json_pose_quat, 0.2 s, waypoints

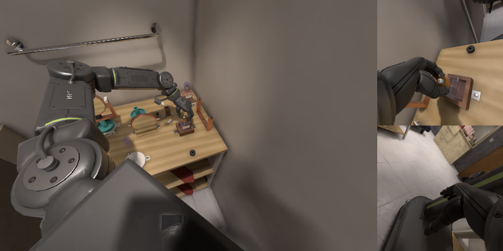R -6 -240 553, -3 13 -99, -93 35 7, 81, tips 13 -10 103, 18 89 104, 3 90 105, -11 90 102, -24 88 86. L 472 322 856, 0 0 -100, -24 97 0, 25, tips 14 -21 105, 20 -58 105, 5 -59 105, -8 -35 47, -18 -35 43. Base. Head 35 51. Camera 114 44 1362, 51 36 -78, 57 -82 0
{"right": {"position": [-0.006, -0.240, 0.553], "rotation": [0.024, -0.567, 0.821, 0.062], "gripper": 0.081, "thumb": [0.013, -0.010, 0.103], "index": [0.018, 0.089, 0.104], "middle": [0.003, 0.090, 0.105], "ring": [-0.011, 0.090, 0.102], "little": [-0.024, 0.088, 0.086]}, "left": {"position": [0.472, 0.322, 0.856], "rotation": [0.000, 0.121, -0.993, -0.002], "gripper": 0.025, "thumb": [0.014, -0.021, 0.105], "index": [0.020, -0.058, 0.105], "middle": [0.005, -0.059, 0.105], "ring": [-0.008, -0.035, 0.047], "little": [-0.018, -0.035, 0.043]}, "base": [0.000, 0.000, 0.000], "head": [0.611, 0.898]}

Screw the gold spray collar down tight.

{"left": {"position": [0.470, 0.322, 0.856], "rotation": [0.002, 0.331, -0.944, -0.004], "gripper": 0.029, "thumb": [0.013, -0.019, 0.105], "index": [0.020, -0.061, 0.105], "middle": [0.005, -0.062, 0.105]}, "head": [0.609, 0.898]}
